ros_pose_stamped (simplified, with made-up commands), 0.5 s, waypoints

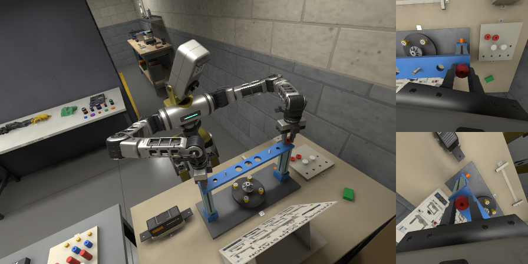R 453 -105 1050, 0 0 -100, -92 40 0, 29. L 449 345 1051, 0 0 -100, 26 97 0, 28. Base. Camera 907 -229 1685, -75 24 -61, 41 90 -16
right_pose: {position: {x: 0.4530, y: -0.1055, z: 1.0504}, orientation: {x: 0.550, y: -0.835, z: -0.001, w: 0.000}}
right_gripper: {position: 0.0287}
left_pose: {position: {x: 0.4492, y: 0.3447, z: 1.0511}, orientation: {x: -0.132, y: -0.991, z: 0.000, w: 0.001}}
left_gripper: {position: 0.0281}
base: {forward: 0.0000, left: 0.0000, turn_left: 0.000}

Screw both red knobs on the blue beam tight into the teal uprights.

right_pose: {position: {x: 0.4523, y: -0.1062, z: 1.0505}, orientation: {x: 0.091, y: -0.996, z: 0.001, w: 0.002}}
right_gripper: {position: 0.0205}
left_pose: {position: {x: 0.4488, y: 0.3446, z: 1.0510}, orientation: {x: -0.610, y: -0.792, z: 0.000, w: 0.004}}
left_gripper: {position: 0.0155}
base: {forward: -0.0002, left: 0.0000, turn_left: 0.000}
